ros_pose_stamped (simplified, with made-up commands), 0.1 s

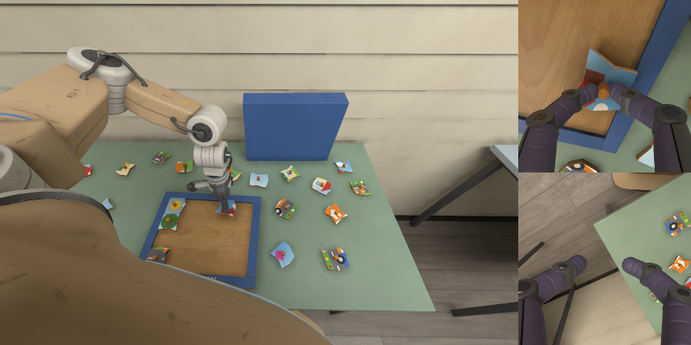R 320 -290 326, 0 0 -100, 0 100 0, 33, tips 0 -25 146, 0 25 146. L 308 305 48, 0 0 -100, 67 74 0, 8, tips 0 12 146, 0 -12 147. Base. Head 31 52. Camera 85 40 628, 53 32 -78, 52 -85 0
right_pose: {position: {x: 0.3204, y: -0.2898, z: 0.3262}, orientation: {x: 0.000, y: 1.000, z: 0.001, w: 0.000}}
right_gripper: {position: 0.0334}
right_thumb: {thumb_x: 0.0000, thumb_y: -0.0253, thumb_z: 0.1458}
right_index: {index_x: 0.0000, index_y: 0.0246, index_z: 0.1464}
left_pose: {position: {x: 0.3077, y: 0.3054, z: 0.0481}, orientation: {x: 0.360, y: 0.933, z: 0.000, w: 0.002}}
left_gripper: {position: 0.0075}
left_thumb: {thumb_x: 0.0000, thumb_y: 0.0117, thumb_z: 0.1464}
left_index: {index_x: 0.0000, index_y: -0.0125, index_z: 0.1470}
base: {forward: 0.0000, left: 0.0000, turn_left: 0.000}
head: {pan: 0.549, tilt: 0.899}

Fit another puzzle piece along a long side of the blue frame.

right_gripper: {position: 0.0341}
right_thumb: {thumb_x: 0.0000, thumb_y: -0.0254, thumb_z: 0.1459}
right_index: {index_x: 0.0000, index_y: 0.0255, index_z: 0.1467}
left_pose: {position: {x: 0.3076, y: 0.3054, z: 0.0427}, orientation: {x: 0.360, y: 0.933, z: -0.001, w: 0.002}}
left_gripper: {position: 0.0000}
left_thumb: {thumb_x: 0.0000, thumb_y: 0.0062, thumb_z: 0.1444}
left_index: {index_x: 0.0000, index_y: -0.0041, index_z: 0.1440}
base: {forward: 0.0000, left: -0.0001, turn_left: -0.001}
head: {pan: 0.548, tilt: 0.899}
